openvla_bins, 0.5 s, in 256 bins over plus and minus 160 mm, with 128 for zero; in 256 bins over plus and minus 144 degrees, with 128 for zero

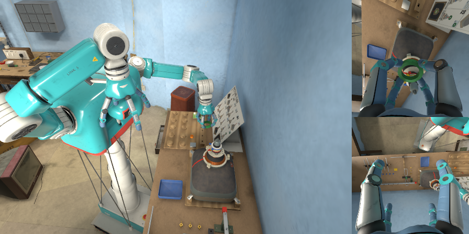R -145 -10 628, 2 77 63, 80 -39 46, 126, tips 0 -73 123, 72 0 123, 0 72 123, -72 0 123. L 160 34 1116, 11 82 56, 49 -53 69, 44, tips 0 29 122, 29 0 122, 0 -28 122, -29 0 122. Base. Camera 1806, -1 -77 -63

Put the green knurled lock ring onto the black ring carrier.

128 128 128 128 128 128 255 128 128 128 128 128 128 128 128 128 128 128 128 156 156 69 125 114 118 59 128 128 128 128 128 128 128 128 128 128 128 128 128 128 128
